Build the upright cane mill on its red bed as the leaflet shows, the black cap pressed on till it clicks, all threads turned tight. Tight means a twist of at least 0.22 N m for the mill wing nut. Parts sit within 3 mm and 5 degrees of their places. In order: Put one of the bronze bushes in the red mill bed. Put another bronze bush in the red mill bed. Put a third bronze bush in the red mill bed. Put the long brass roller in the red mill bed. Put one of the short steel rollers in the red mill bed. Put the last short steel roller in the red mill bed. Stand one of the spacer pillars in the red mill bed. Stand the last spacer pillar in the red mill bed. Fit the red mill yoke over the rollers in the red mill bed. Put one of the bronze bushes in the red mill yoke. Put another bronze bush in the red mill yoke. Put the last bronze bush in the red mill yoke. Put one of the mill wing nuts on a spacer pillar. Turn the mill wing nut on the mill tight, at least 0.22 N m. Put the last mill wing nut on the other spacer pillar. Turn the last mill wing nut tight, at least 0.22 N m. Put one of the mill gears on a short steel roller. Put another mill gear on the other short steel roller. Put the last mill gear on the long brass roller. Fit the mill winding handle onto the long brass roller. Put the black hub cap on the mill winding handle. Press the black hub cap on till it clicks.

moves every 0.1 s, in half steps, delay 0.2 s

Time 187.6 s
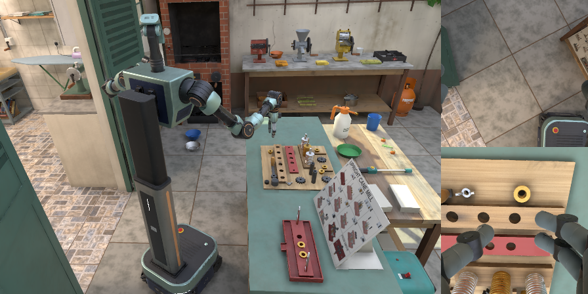C532 R572735655500600499499501600039t500471645i512527646m488527646e523696595 L386700774525590536584499445126t500575645i512426647m488426647e323669693

hold
hold
hold
hold
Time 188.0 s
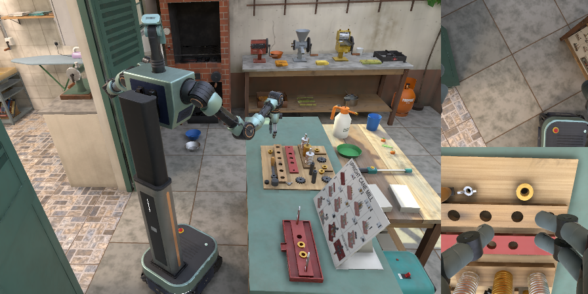C532 R573735655500600500499500600039t500471645i512527646m488527646e523696595 L387700773524590536583500445126t500575645i512426647m488426647e324670692

hold
hold
R495522508
R490550520
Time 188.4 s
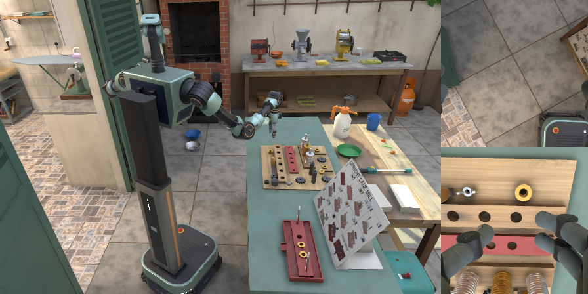C532 R572735655500600500499500600039t500471645i512527646m488527646e523696595 L387700773524590536584500445126t500575645i512426647m488426647e324669693

R490580520500498500500
R494598513
R498598503
R499578497
